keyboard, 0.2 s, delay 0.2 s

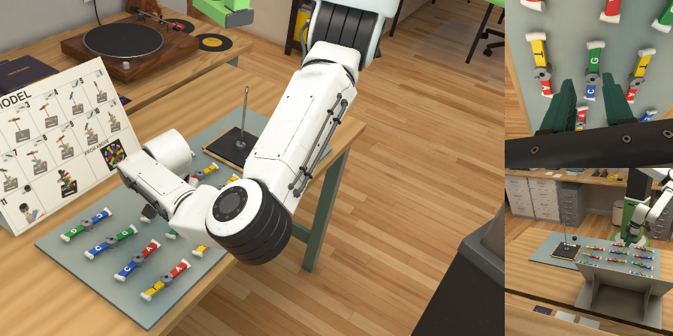R -89 801 798, 6 96 26, -97 0 25, 34. Base. Camera 1683, 6 63 77, 99 -10 0

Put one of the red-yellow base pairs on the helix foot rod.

> d22 f14 s12 i1 e5 l1
